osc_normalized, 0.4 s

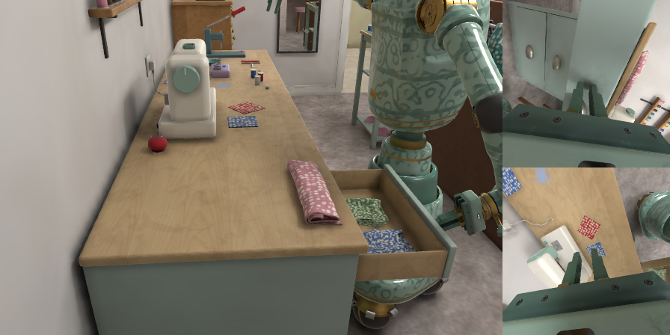R 465 -319 512, 26 -2 -97, -94 24 -26, 20. L 109 453 45, 91 0 -41, 41 3 91, 12. Base. Camera 664 1324 686, -6 -89 -46, -100 7 0

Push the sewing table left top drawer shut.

[0.000, 0.000, 0.000, 0.000, 0.000, 0.000, 0.64, 0.010, 0.000, -0.002, 0.000, 0.000, 0.000, 0.78, 0.000, 0.000, 0.000]
